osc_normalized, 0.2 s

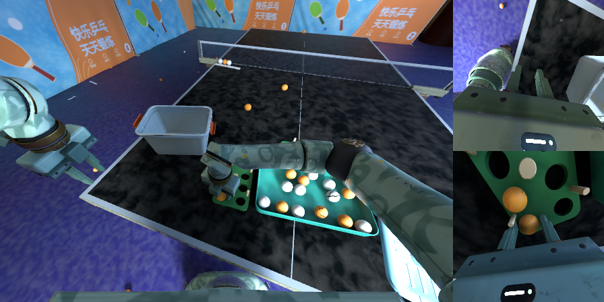R 401 19 790, 0 0 -100, -44 -90 0, 46. L 380 348 959, 0 0 -100, 97 -22 0, 30. Base. Head 0 50. Camera 172 0 1299, 64 0 -77, 0 -100 0

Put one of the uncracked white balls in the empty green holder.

[-0.002, 0.001, 0.032, 0.000, 0.000, 0.000, 0.16, 0.000, 0.000, 0.000, 0.000, 0.000, 0.000, 0.46, 0.000, 0.000, 0.000, 0.000, 0.000]
